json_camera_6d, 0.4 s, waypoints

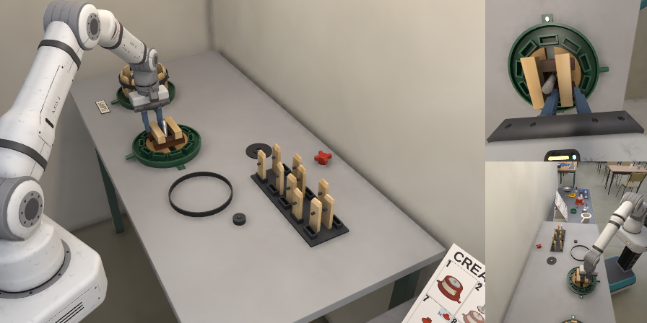R -278 -112 1527, 2 81 59, -89 29 -35, 30. Base. Camera 896, -2 -80 -60
{"arm": {"position": [-0.278, -0.112, 1.527], "rotation": [0.453, 0.518, -0.726, -0.891, 0.286, -0.353], "gripper": 0.030}, "base": [0.000, 0.000, 0.000]}

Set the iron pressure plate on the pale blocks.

{"arm": {"position": [-0.276, -0.137, 1.507], "rotation": [0.462, 0.514, -0.722, -0.886, 0.291, -0.360], "gripper": 0.030}, "base": [0.000, 0.000, 0.000]}
